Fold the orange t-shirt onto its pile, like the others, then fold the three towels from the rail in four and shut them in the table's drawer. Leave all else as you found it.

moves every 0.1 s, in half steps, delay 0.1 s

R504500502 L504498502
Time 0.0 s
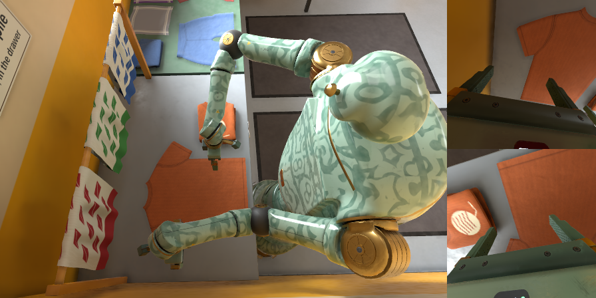C566 R489748356500600500503500400110e508661423 L462730266499600501496499600110e529702288

B500498494
B499492479
B499485461
B499481450
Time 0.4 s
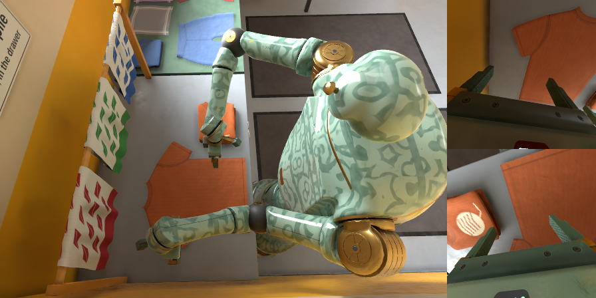C566 R490747364500600501497501400110e513661430 L459730276500600501502499600110e526702294

B498478450
B497481462
B498491480
hold
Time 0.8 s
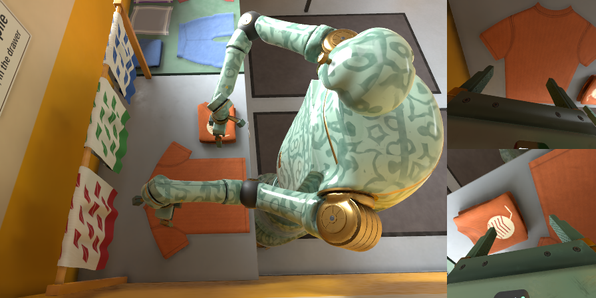C566 R496748383501600500485500401110e526661445 L453730299500600500514500599110e524702309

hold
hold
hold
hold
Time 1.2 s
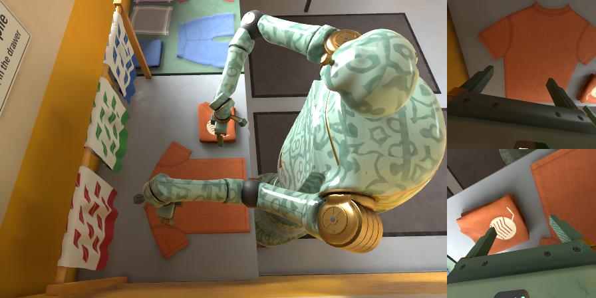C566 R496748383501600500485500401110e527661445 L454730299500600501514499599110e524702309

hold
hold
hold
L503502503
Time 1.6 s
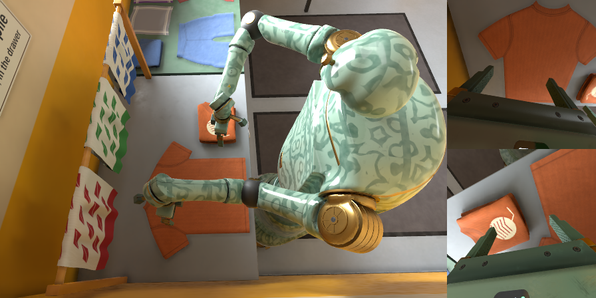C566 R496748382500600500485500401110e527661445 L454730299500600501514499599110e524702309

R504500502 L505498502
hold
hold
hold
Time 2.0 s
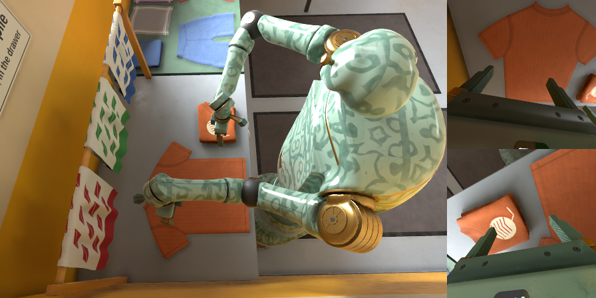C566 R496748382500600500485500401110e526661445 L454730299500600501514499599110e524702309

hold
hold
L504500502
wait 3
R504500502 L504498502
hold
hold
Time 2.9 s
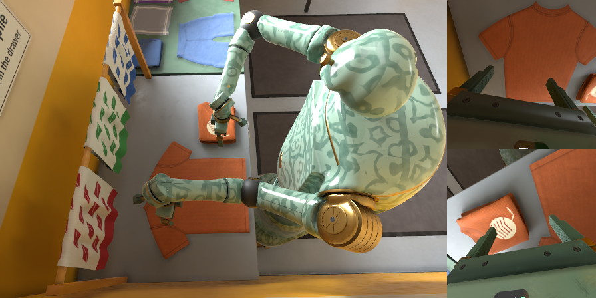C566 R496747382500600500485500401110e526661445 L454729299500600501514499599110e523701309

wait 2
R503502499 L504502502500500500496
R501496483 L502502501501500503500
R500490465 L498502499500500504494
R499486452 L495502498499500506500
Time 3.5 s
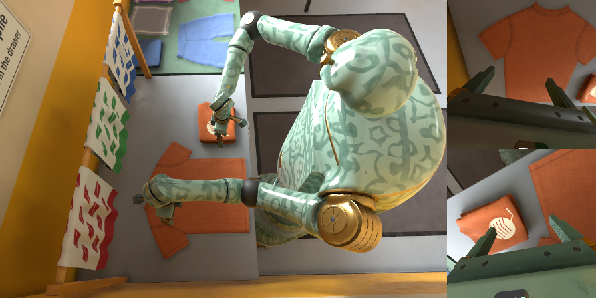C566 R496746379500600500485500401110e524661442 L453730298499600501513499599100e524702308

R499484443500498500500 L493502497500500509492
R499482436 L491502496500500509500
R501480428 L491504496500500509492
R504480421499498502500 L490504493502500510500
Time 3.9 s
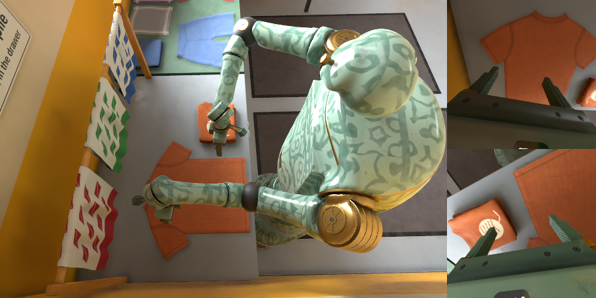C566 R495742364501600500486501401110e518660431 L450730297492600501513500599084e524704304

R506482417499498502487 L488502493501500512491
R507482414 L487502494501500512500
R508482412498500499482 L487504494501500512491
R513484412 L487504494501500512500
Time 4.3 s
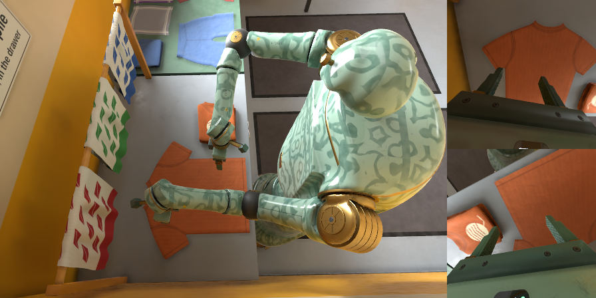C566 R495738347500600500487500401084e512659415 L447730295485599503513499599066e524707298

R517484411499498502485e485508389 L488502493501500513492
R521484413 L488502493501500513500
R524488416500500500487 L487502494501500512492
R524490421 L489502495500500509500
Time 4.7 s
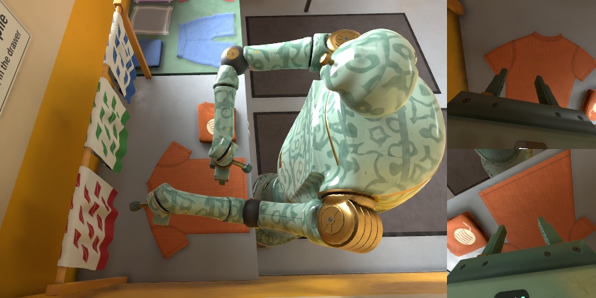C566 R498734327500600500487500401055e509660398 L444731293476597503513500599050e525709292

R523490432 L491502496500500509500e487500451
R518494460 L496502500e485500443
Le484496443
R505500498497500501489 L502500501499500502494e485492445
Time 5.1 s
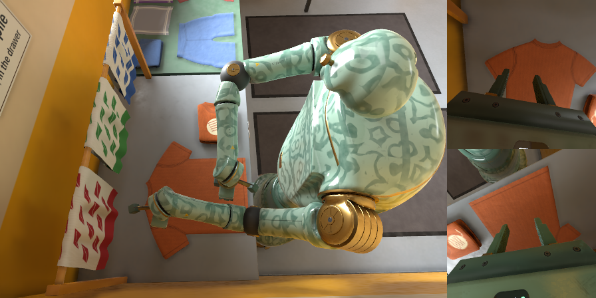C566 R501733314500600500487500401053e510660388 L441731292471596504513500599050e524710285

R511498479 L498500499500500504500e486494452
R518498458500500500500 L496502498502500505500e488494458
R515498470 Le487492455
R508500492 L502500501e484488447
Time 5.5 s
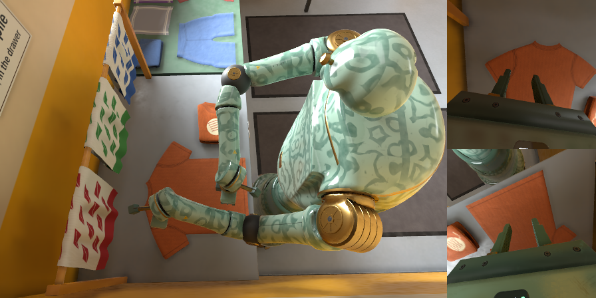C566 R503732308500600500487500401042e511660382 L440731292468595504513500599044e524710279

R505502502500500500492 L503500503499500502496e484486447
R511500485 L499500502e488488458
R517498470 L499502497500500504500
R514498478 L501500498
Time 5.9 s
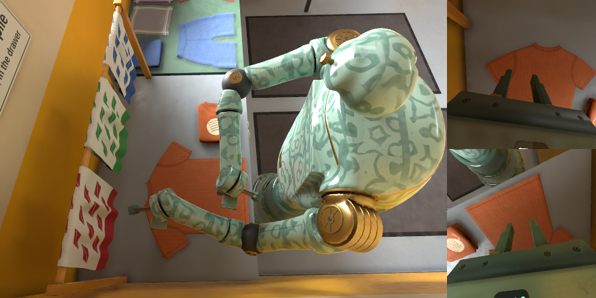C566 R504732305501600500487500401034e512660378 L439731292467594504513500599040e523709273

hold
hold
hold
hold
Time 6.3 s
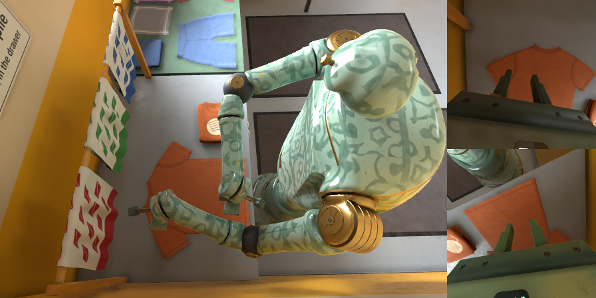C566 R505731303500600500487500401034e512660377 L439731291466594504513500599040e523709273

hold
R507504505 L507500503
R506504507
hold
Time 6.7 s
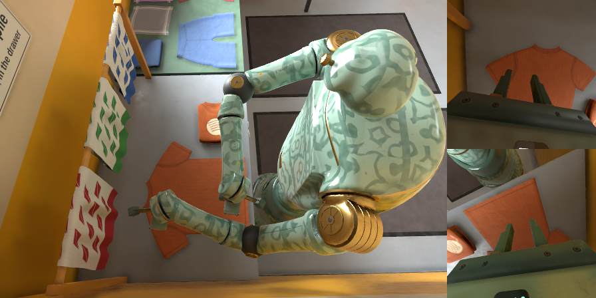C566 R505732303500600500487500401034e512660377 L440731291466594504513500599040e524710273

L505500502
hold
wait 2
Le486486463
R505502504
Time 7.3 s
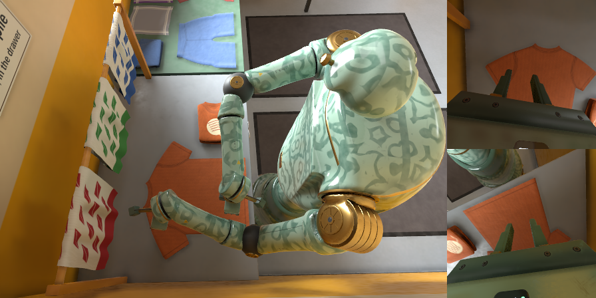C566 R505732303500600500487500401034e512660378 L440731292466594505513500599040e523709272

hold
hold
hold
B500500505
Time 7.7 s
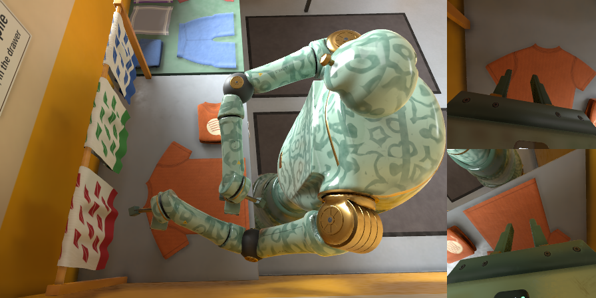C566 R505732303500600500487500401034e512660378 L440731291466594504513500599040e523709271

B500500519
B500500537
B499500549
B497500550
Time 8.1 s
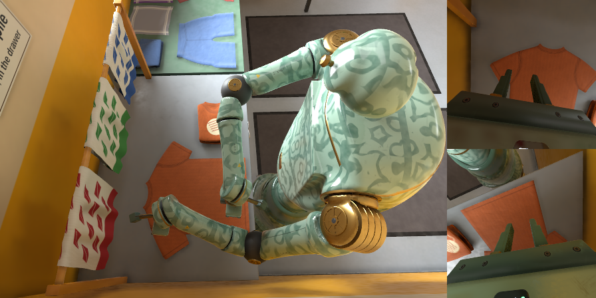C566 R507731298500600500494500400034e508660370 L442731282465594502506500600040e528709265

B495500539
B497500518
hold
R489506495
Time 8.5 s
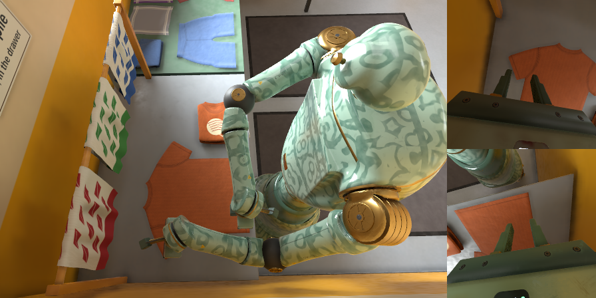C566 R514731291500600500503500400034e509661361 L451730269465594499497500600040e534708259

hold
hold
R504500500499500502500 L504500502
hold
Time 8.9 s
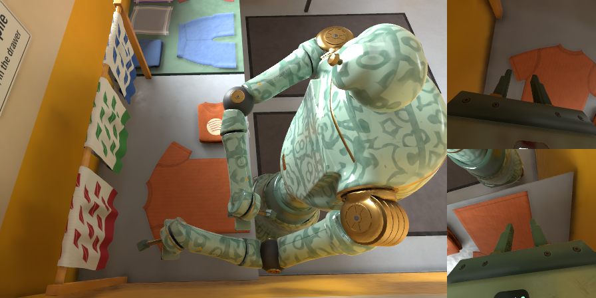C566 R512732291500600500502500400034e508661361 L449731269465594499497500600040e533708259

R499502502
hold
hold
R502502501 L502502501
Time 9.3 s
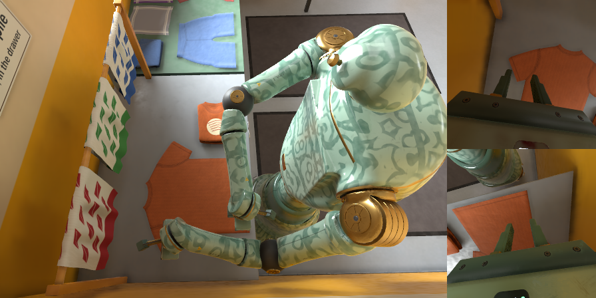C566 R511732291500600500502500400034e508661361 L449731269466594499497500600040e533708259

R502510501e497492497 L502510501e497506501
R502522501e493494495 L500524500e497520501
R502536501e492504494 L500536500e495536502
R502546501e492514492 L500548500e496544500
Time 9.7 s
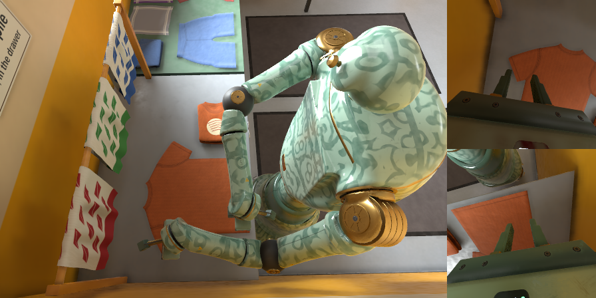C566 R512735291500600500502500400034e507661360 L449735269466594499497500600040e533712259

R502556501e493522490 L501558503e498546499
R500550500e492524494 L501552503e498544499
R499542502e491524496 L500542500500500500500e495544502
R502540501e490524498 L500540500e493544501
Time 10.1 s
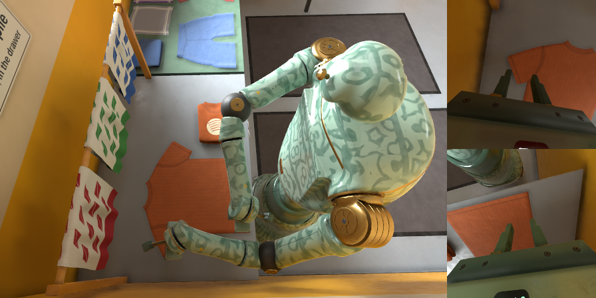C566 R511745291500600500502500400034e506668359 L449746269466594499497500600040e534723259

R502542501e491526496 L499542502e493544501
R502542501e491526496 L502540501e495544502
R502540501e490526498 L502538501e495544502
R502540501e489530500 L502540501e495544502
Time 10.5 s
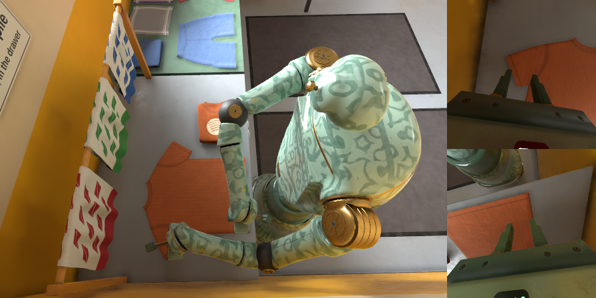C566 R511754291500600500503500400034e504674358 L449754269466594499497500600040e533733259

R502540501e489534500 L499540502e493544501
R499542502e487538501 L499542502e493546501
R499538502e486538503 L500538500e492546503
R502528501e486532503 L502528501e490544507
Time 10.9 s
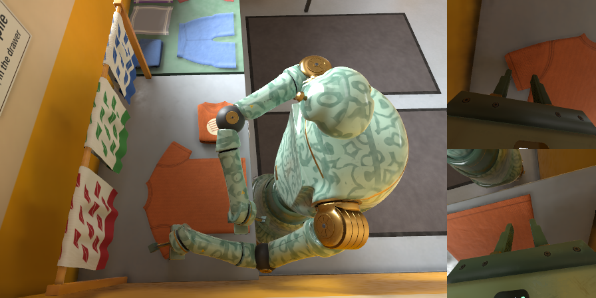C566 R511763291500600500503500400034e502683358 L449763269466594499497500600040e532743259

R502514501 Le491526505
hold
hold
hold
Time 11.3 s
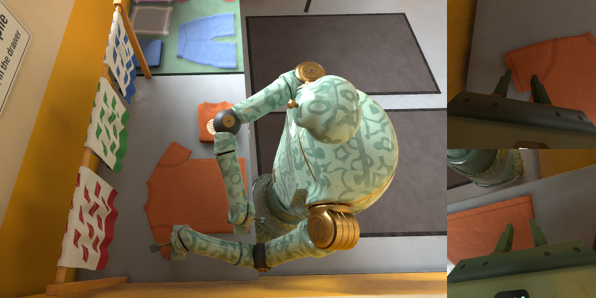C566 R511765291500600500502500400034e500686358 L449765269466594499497500600040e531746259

L500504500
hold
R503508499 L500508500
R505516498e503518499 L498518499
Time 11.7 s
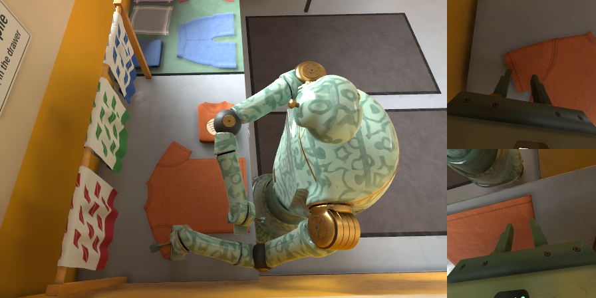C566 R511765291500600500502500400034e501686358 L448765269466594499497500600040e531746259

R508526497e504534502 L495528498
R509532495e506544501 L492532499
R510534493e509546500 L490534498
R511534494e511544500 L490532498
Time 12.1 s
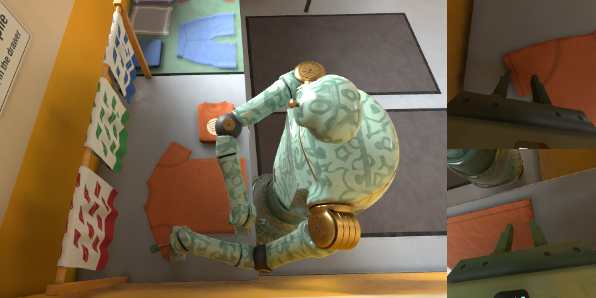C566 R513771290500600500503500400034e502696358 L447771269466594499497500600040e532746258

R511532496500500500500e511540500 L493530497
R508528497e510534502 L495526498
R505518498 L497516501
L499508502
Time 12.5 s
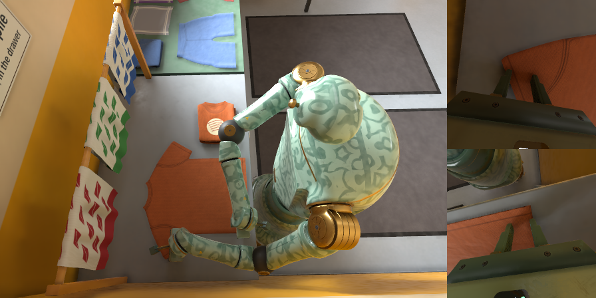C566 R515777289500600500503500400034e505703358 L445776268466594499497500600040e532746257

hold
hold
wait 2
R498502499
R496502498
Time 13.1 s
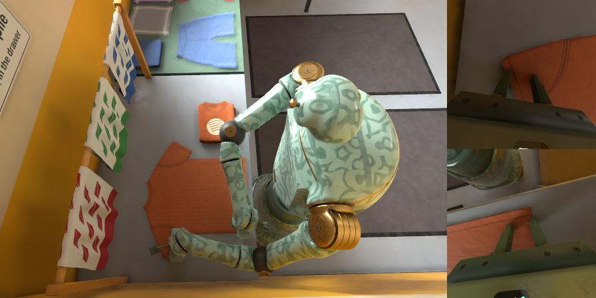C566 R515777289500600500503500400034e505703358 L445776268466594499497500600040e532746257

R496502498
hold
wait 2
R500504500
R500506500
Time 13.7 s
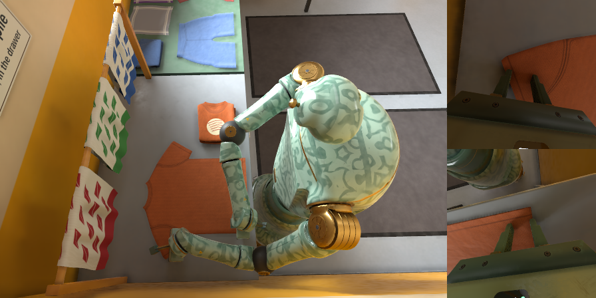C566 R514777289500600500503500400034e505703357 L445776268466594499497500600040e532746257

R500508500
R499508502 L502506501
hold
L499508502
hold
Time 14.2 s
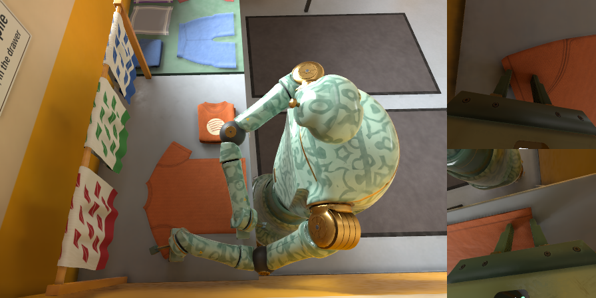C566 R514777289500600500503500400035e505703357 L445776268466594499497500600040e532746257

hold
hold
R500508500
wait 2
R499508502498500499496 L501508503500500500494
L500508504
R500506504500500500495 L499508506500500500495
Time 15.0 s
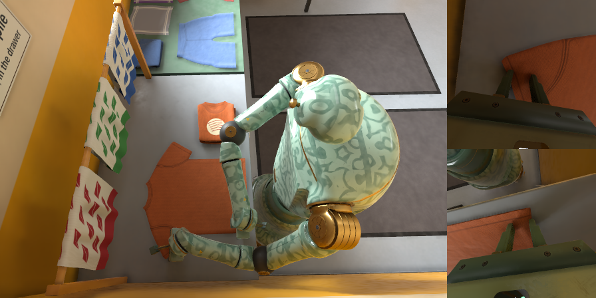C566 R514777289500600500503500400031e505703358 L445776268465594498497501600035e532746257

R499508506 L501508507
R499508506500500500496 L501508507503500499495
R499506506 L500508509
R499508506498500499495 L500508509500500500494
